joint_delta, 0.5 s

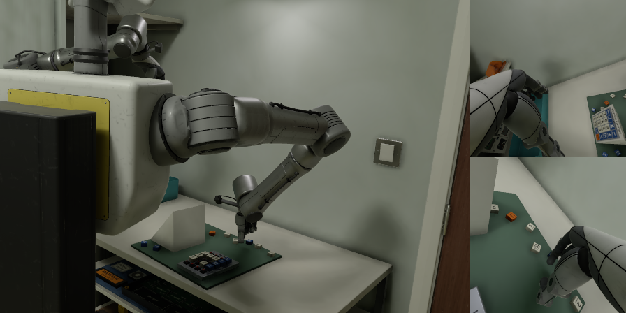R joints 78 45 -120 99 20 -41 114, 666 -149 48, -1 1 -100, 99 12 -1, 14, tips 16 30 122, 18 72 124, 7 47 80, -10 43 72. L joints 80 60 -46 128 72 -102 79, 590 159 494, 0 0 -100, -100 0 0, 104, tips 9 10 133, 25 -112 135, 6 -113 135, -11 -113 131. Torso joints 827. Base. Camera -667 -537 621, 93 30 -20, 32 -94 7

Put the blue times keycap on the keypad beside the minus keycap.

R486404520348647431560499t501501500i500500500m500500500r500500500 L497500499503497501502500 T503 B500500500
